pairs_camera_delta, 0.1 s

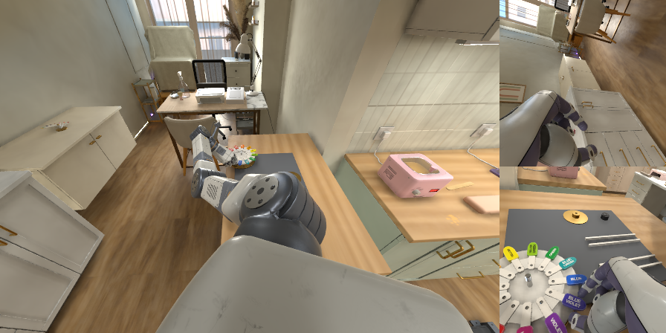R -95 -26 900, 21 45 87, 83 39 -40, 13, tips 15 27 124, 16 65 125, 7 44 67, -10 42 60, -21 41 55. L -511 422 2, -57 60 56, 6 71 -70, 12, tips 15 -28 125, 16 -66 126, 7 -43 74, -10 -40 66, -22 -39 59. Base. Head -73 42. Camera 640, 0 -74 -67

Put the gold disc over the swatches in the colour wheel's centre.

R: position x=+0 y=-3 z=-3 grip=+1 thumb thumb_x=+0 thumb_y=+0 thumb_z=+0 index index_x=+0 index_y=+0 index_z=+0 middle middle_x=+0 middle_y=-1 middle_z=+3 ring ring_x=+0 ring_y=+0 ring_z=+2 little little_x=+0 little_y=+0 little_z=+2 | L: grip=-1 thumb thumb_x=+0 thumb_y=+1 thumb_z=+0 index index_x=+0 index_y=+0 index_z=+0 middle middle_x=+0 middle_y=+0 middle_z=+0 ring ring_x=+0 ring_y=+0 ring_z=-1 little little_x=+0 little_y=+0 little_z=+0 | base forward=+0 left=+0 turn_left=+0.0 | head pan=+0.2 tilt=+0.0
